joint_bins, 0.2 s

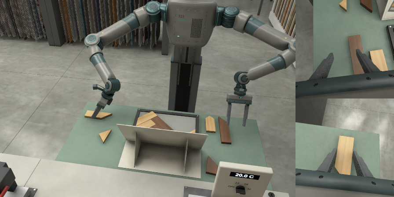R joints 57 56 -83 95 -132 92 135, 555 -523 868, -1 -50 -87, -100 1 0, 54. L joints 74 60 -106 123 -144 64 83, 566 317 923, 47 1 -88, 4 -100 0, 76. Torso joints 838. Base. Camera 1749 7 1953, -78 -13 -61, -17 99 0

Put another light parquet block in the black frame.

132 129 129 136 130 135 128 95 128 128 128 128 128 128 128 152 128 128 128 128
